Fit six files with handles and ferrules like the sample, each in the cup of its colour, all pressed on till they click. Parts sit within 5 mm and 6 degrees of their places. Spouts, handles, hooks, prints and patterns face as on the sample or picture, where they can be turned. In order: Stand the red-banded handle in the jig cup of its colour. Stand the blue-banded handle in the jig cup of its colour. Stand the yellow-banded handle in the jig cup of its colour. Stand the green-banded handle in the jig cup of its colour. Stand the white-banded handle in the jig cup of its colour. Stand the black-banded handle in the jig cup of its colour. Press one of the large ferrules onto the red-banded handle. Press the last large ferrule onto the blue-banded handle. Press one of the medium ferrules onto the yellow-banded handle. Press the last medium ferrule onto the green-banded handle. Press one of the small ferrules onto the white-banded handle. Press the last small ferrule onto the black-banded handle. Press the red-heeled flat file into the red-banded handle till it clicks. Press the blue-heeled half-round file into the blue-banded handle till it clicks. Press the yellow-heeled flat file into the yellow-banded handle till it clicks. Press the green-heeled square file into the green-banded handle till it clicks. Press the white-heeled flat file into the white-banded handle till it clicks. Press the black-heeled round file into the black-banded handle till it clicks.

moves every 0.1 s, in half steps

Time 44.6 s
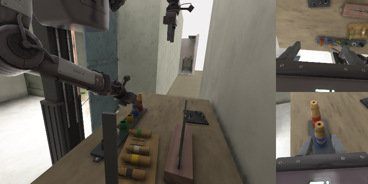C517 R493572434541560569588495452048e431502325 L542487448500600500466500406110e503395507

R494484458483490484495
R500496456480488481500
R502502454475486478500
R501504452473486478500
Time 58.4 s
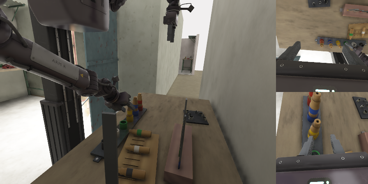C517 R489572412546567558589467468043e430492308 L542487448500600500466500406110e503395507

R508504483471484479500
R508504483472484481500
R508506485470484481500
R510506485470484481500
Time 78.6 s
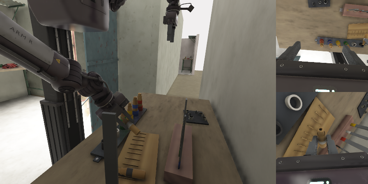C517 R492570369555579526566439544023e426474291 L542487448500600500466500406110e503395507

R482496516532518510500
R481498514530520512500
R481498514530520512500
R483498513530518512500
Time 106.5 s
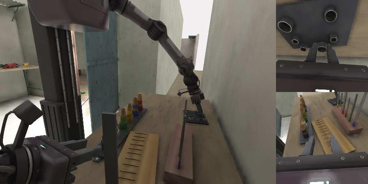C517 R472557320546537581587500450038e409454283 L597589444535592484542500591023e524469472

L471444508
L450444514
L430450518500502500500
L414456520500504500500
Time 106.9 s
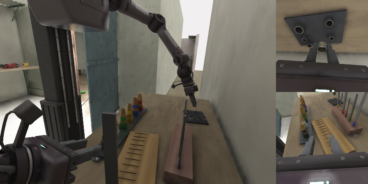C517 R472557320546537581587500450038e409454283 L587579446536592484542499591023e525456489

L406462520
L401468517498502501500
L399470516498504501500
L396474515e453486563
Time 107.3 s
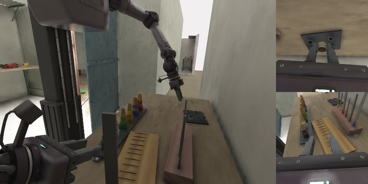C517 R472557320546537581587500450038e409454283 L563570451536592483544500590023e517449505

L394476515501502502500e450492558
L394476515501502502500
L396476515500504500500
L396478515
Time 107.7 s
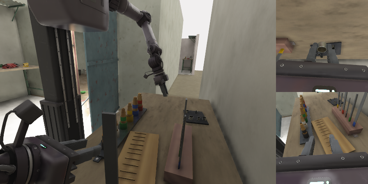C517 R472557320546537581587500450038e409454283 L540565454535592483546499589023e506446518

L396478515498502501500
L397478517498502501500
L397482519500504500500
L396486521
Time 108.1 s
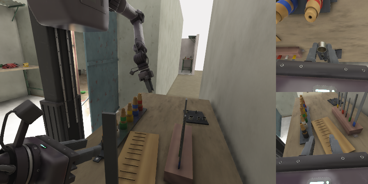C517 R472557320546537581587500450038e409454283 L520561457534592482548500588023e494442526

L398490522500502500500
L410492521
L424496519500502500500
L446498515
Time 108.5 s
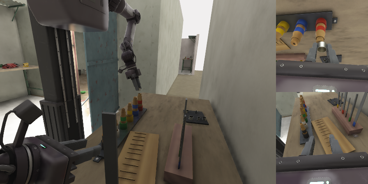C517 R472557320546537581587500450038e409454283 L499559462534592482549500587023e488440529

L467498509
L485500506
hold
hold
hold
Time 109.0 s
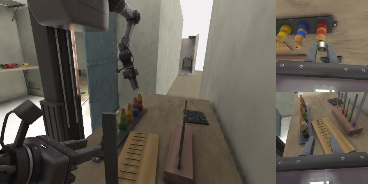C517 R472557320546537581587500450038e409454283 L496559463534592481549500587023e487440529

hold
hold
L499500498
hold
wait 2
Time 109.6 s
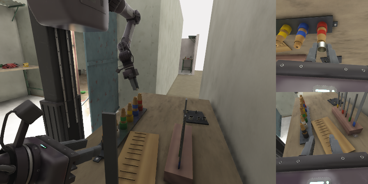C517 R472557320546537581587500450038e409454283 L497559462534592481549500587023e487440529

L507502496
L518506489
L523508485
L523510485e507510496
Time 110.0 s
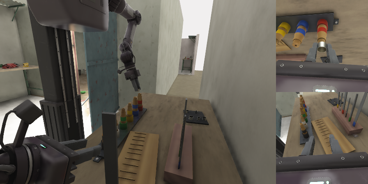C517 R472557320546537581587500450038e409454283 L500560460534592481549500587023e489442528

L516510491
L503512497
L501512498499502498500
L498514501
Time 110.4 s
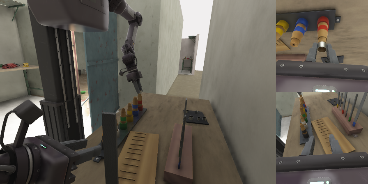C517 R472557320546537581587500450038e409454283 L502563458534592481549500587023e491445527

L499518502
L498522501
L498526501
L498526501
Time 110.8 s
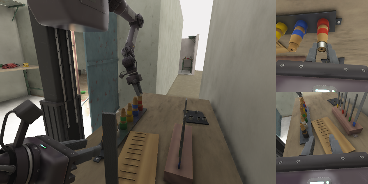C517 R472557320546537581587500450038e409454283 L502567458534592481550499587024e493448525

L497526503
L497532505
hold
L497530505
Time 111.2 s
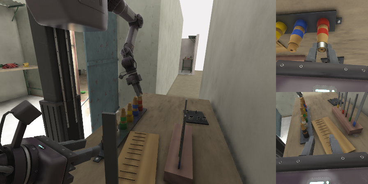C517 R472557320546537581587500450038e409455283 L503567458536591481549499587024e493449525

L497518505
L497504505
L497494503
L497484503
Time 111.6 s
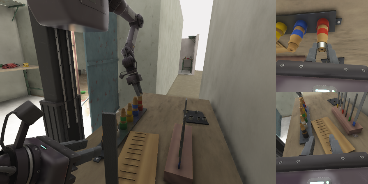C517 R473557320546537581587501450038e409455283 L503567458535592481549500587024e493448526

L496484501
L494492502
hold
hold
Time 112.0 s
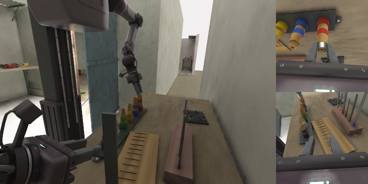C517 R472557320546537581587500450038e409454283 L503565458535592481550499587024e492447526

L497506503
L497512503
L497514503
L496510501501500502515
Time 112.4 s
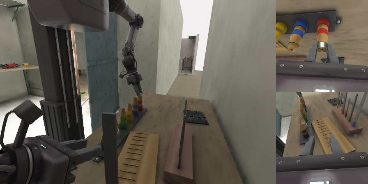C517 R472557320546537581587500450038e409454283 L503567458535592481550500587023e493448525

hold
L497504503
hold
hold
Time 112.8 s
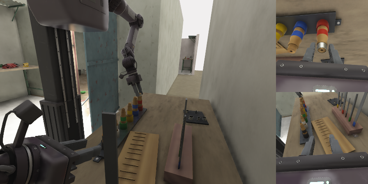C517 R472557320546537581587500450038e409454283 L502568459534592481550499587035e493448525

hold
L498498501
L498486501
L500474500
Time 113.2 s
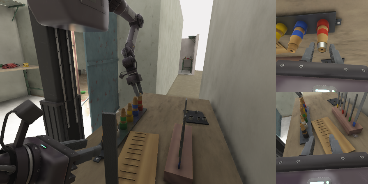C517 R472557320546537581587500450038e409454283 L502568459534592481550500587038e493447526

L506464500
L519460501
L541474499500502500500
L563496497500504500497
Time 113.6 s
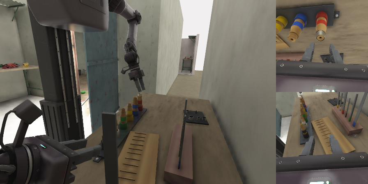C517 R472557320546537581587500450038e409454283 L507560458534592481550500587038e489441528

L584516495500506500500
L596530496498508501500
L601536497498506501500
L598534495500506500500
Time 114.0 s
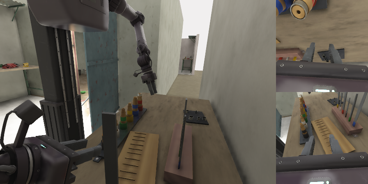C517 R473557320546537581587500450038e409454283 L528565457532592479554500584035e495445525

L598534495500508500500
L600534495499508498500
L598534495499506498500
L600534495500506500500
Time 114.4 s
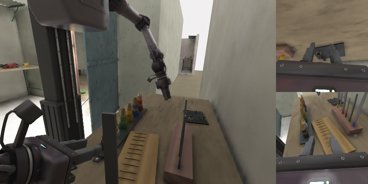C517 R472557320546537581587500450038e409454283 L550573456532592477559500581035e505452517

L600534495500506500500
L598534493500506500500
L586532496502506499500
L576524497501506498500
